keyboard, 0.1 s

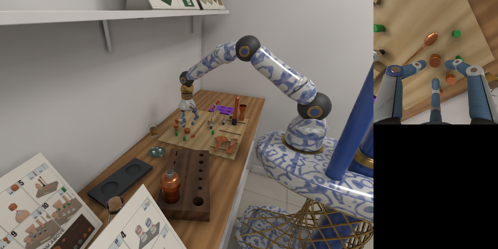R -5 541 976, -1 100 1, -100 -1 9, 45, tips 0 -31 146, 26 15 146, -27 15 147. Base. Camera 616, -1 49 87, 100 1 0

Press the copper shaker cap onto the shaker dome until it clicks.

-
